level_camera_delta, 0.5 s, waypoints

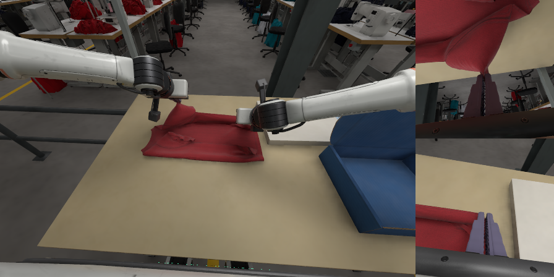R 161 389 452, 5 67 74, 100 -1 -6, 4. L -118 328 495, 4 70 71, -100 0 5, 3. Base. Head 3 49. Camera 1259, 0 75 66, 100 0 0

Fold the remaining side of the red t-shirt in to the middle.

R501501506498500500503 L501492531496500500499 B500500500 E501500
